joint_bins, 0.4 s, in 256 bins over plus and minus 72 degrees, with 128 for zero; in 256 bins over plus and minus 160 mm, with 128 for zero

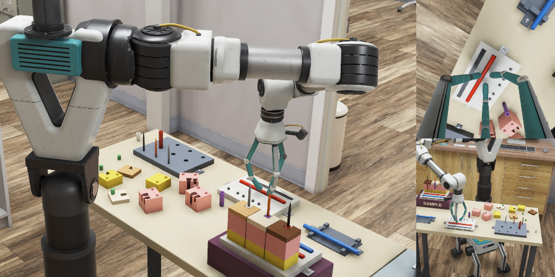R joints 92 81 -118 105 -98 65 60, 386 -414 44, 0 0 -100, -82 57 0, 23, tips 0 -18 200, 16 9 199, -16 9 200. Torso joints 466. Base. Camera -1150 -524 902, 89 16 -42, 19 -98 3

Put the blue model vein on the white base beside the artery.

125 156 132 131 126 130 103 45 128 125 128 131 129 129 126 130 128 128 128 128 128
